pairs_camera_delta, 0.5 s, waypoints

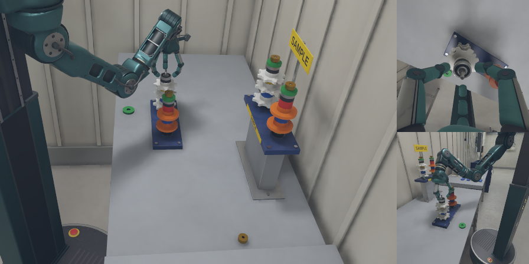R -124 -234 1561, -9 78 62, 12 63 -77, 56, tips 0 -37 152, 31 18 153, -31 18 153. Base. Camera 995, 9 -78 -62

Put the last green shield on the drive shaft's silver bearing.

position x=-82 y=+24 z=-11 rotation rx=-0.5 ry=-0.3 rz=+0.1 grip=+17 thumb thumb_x=+0 thumb_y=-7 thumb_z=+0 index index_x=+8 index_y=+5 index_z=+0 middle middle_x=-8 middle_y=+5 middle_z=+0 | base forward=+0 left=+0 turn_left=+0.0
